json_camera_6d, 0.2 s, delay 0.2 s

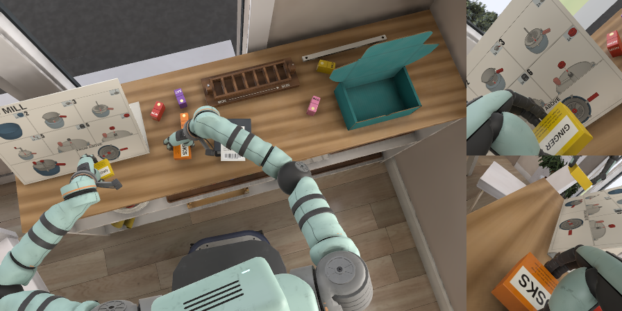R -170 -30 1174, -1 24 97, -100 9 -3, 51, tips 13 6 105, 18 70 105, 3 70 105. L -395 46 1044, -1 24 97, 45 87 -21, 48, tips 13 -8 105, 18 -68 105, 4 -69 106. Base. Camera 1172, 0 -24 -97
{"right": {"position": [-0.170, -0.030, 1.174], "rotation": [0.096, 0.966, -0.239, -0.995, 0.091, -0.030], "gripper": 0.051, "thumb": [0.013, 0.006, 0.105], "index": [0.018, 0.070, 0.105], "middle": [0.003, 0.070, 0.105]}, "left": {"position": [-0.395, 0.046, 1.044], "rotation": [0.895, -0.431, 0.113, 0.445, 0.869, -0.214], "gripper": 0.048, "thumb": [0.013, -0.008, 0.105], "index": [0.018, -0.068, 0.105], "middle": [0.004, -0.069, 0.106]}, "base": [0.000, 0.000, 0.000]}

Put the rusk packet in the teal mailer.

{"right": {"position": [-0.149, -0.052, 1.105], "rotation": [-0.065, 0.969, -0.238, -0.998, -0.064, 0.011], "gripper": 0.036, "thumb": [0.013, 0.013, 0.105], "index": [0.018, 0.066, 0.105], "middle": [0.004, 0.067, 0.105]}, "left": {"position": [-0.395, 0.046, 1.044], "rotation": [0.895, -0.431, 0.114, 0.445, 0.869, -0.214], "gripper": 0.033, "thumb": [0.013, -0.016, 0.105], "index": [0.018, -0.064, 0.105], "middle": [0.004, -0.065, 0.105]}, "base": [0.000, 0.000, 0.000]}
